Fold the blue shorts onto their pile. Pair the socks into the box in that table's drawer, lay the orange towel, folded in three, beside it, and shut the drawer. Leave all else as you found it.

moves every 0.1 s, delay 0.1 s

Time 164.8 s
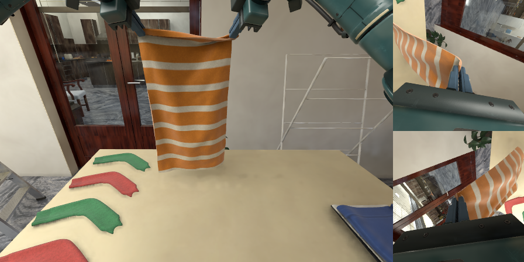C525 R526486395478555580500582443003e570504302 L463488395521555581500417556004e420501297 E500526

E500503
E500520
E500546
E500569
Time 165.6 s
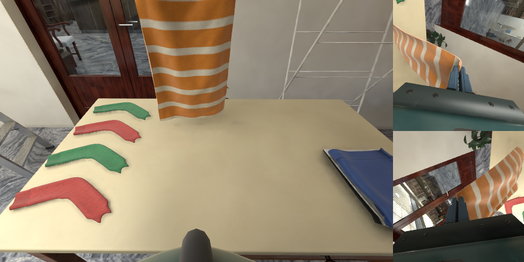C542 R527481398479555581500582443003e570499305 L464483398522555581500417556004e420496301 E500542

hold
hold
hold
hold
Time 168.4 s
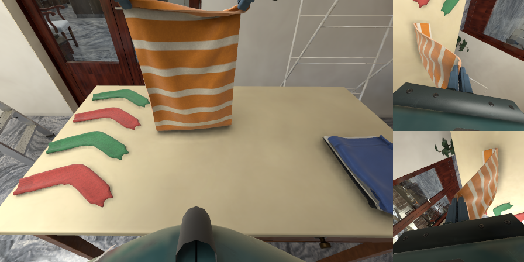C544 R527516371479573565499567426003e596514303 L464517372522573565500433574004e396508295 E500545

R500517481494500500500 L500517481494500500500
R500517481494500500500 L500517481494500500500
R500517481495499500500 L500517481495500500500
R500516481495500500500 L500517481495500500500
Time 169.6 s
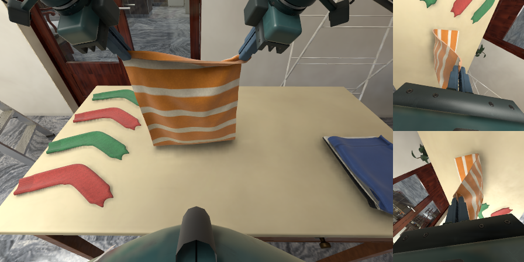C544 R527534351479583551499553415003e603520300 L464535352522583551500447585004e388513290 E500545

L500500500
L500500500499500500500
R500505495498500501500 L500505495498500500500
R500512487496500500500 L500512487496500500500
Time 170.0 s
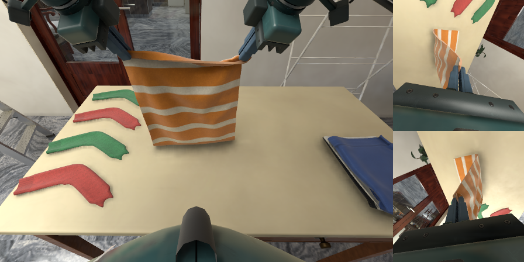C544 R527534351479583551499552415003e603521300 L464535351522583551500448585004e388513290 E500545

R500516482495500500500 L500517482495500500500
R500517481494500500500 L500518481494500500500
R500517482494500500500 L500518482494500500500
R500517482494500500500 L500517483493500500500
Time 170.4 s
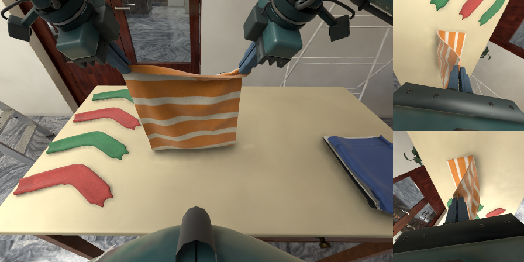C544 R527541344479587545499546411003e605523299 L464542344522587545500454589004e386516288 E500545

R500517482493500500500 L500517482493500500500
R500517481493500500500 L500518482493500500500
R500518481493499500500 L500518482494500500500
R501517482494500500500 L500517482493500500500
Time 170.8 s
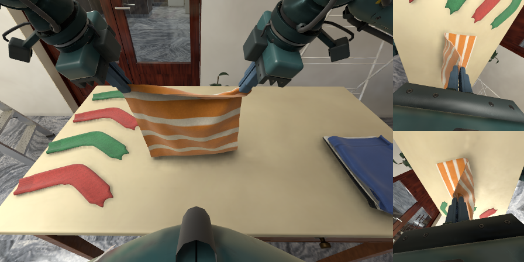C544 R526547337478590538499539408003e606525298 L464549338522590538500461592004e384517287 E500545

R500517482494500500500 L500517482493500500500e496502496
R500517481493500500500 L500518482493500500500
R500517482493500500500 L501517482494500500500
R500517482493500500500 L501517482494500500500
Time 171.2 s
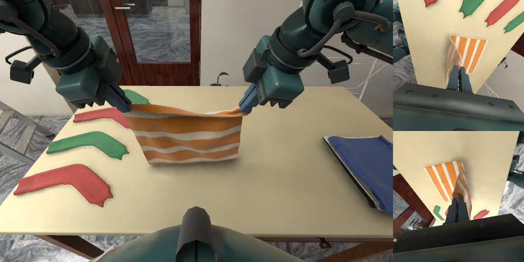C544 R527555329478593529499530405003e608529297 L464557329522593529500471596004e382520286 E500545

R500518481493500500500 L500517482493500500500
R500517482494500500500 L500517482493500500500
R500517482494499500500 L500517481493500500500
R500516482493500500500 L500517482494500500500
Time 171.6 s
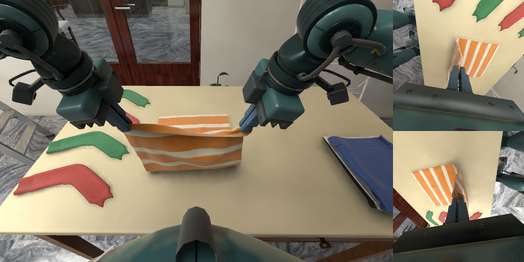C544 R526563321478595521499521402003e610533296 L464564321522596520500479598004e381522285 E500545

R500517481493500500500 L500517482494500500500
R500517482494500500500 L500518482493500500500
R500517482494500500500e503504497 L500518483494500500500
R500517482495500500500 L500518482495500500500
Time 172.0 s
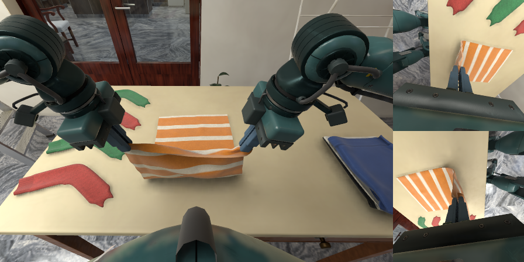C544 R526570313478597512499512401003e611535295 L464572314522597511500488599004e380525284 E500545

R500517482495500500500 L500517482495500500500
R500517482495500500500 L500517482495500500500e497503497
R500517482495500500500 L500517483495500500500
R500517482495500500500 L500517483495500500500
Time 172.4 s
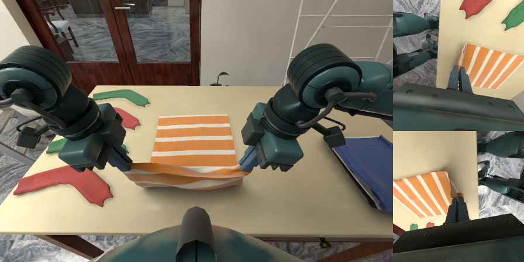C544 R526577307478597506499506400003e612538294 L464578307522597506500494600004e379527283 E500545

R500515484496500500500 L500515485496500500500
R500511489497500500500 L500512488497500500500
R500507493 L500507493
hold
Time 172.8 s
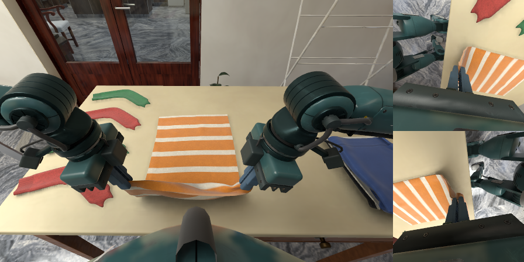C544 R526583300478598501499501400003e613541293 L464585301522598501500499600004e378529282 E500545

L500500500499500500500
hold
hold
hold
